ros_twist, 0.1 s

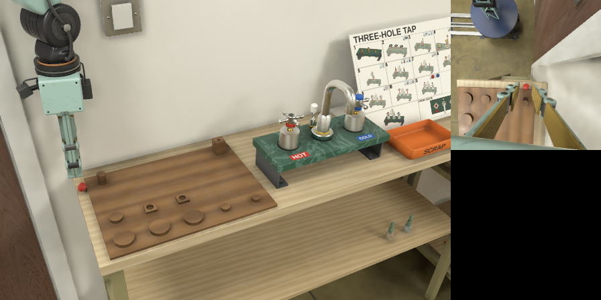R 626 353 80, -5 0 -100, 10 99 -1, 37. Camera 588 -576 720, 35 74 -57, 91 -42 1

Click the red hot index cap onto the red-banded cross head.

twist: {linear: {x: -0.011, y: 0.002, z: -0.039}, angular: {x: 0.00, y: 0.00, z: 0.00}}
gripper: {position: 0.037}
